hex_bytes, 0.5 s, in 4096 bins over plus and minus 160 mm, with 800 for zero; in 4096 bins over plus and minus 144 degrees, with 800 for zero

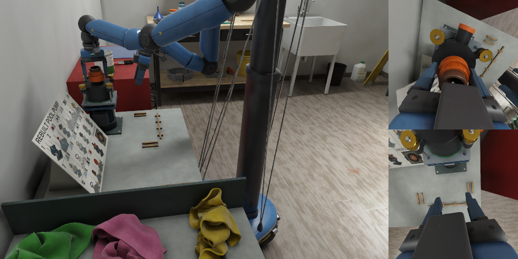R -258 491 1302, -31 95 -8, -26 0 97, 58. L -437 460 1256, 0 100 -1, 94 1 34, 77. Base. Camera 724, 1 50 86, 100 -1 0

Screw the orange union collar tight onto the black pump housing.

80080080080080080060E8048007FD7FB7FD4702DB800800800
